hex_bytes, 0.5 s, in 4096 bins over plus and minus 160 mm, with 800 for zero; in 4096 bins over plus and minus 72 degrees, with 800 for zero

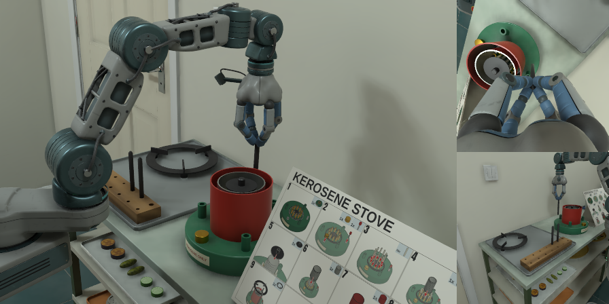R 77 511 1266, -1 100 0, 90 1 44, 6, tips 0 -12 157, 12 0 157, 0 13 157, -13 0 157. Camera 752, 1 40 92, 100 -2 0

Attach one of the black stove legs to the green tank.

5B59097C37FF806951FFF800800800800800800800800800800800800
